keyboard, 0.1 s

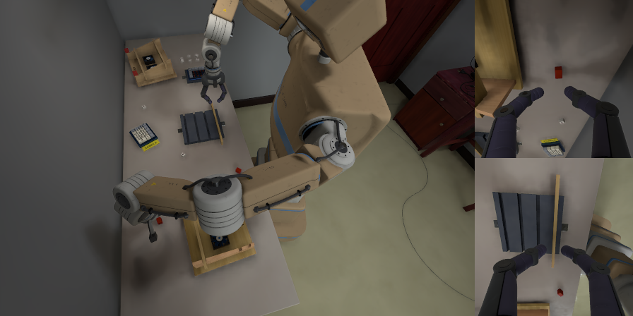R -72 679 712, 0 100 0, 97 0 26, 21, tips 0 -19 146, 0 18 147. L -247 750 221, -8 98 20, -91 1 -41, 30, tips 0 24 146, 0 -23 147. Base. Camera 841, 4 85 52, 100 -4 0

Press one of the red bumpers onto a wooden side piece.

R> x1 L> a2 f8
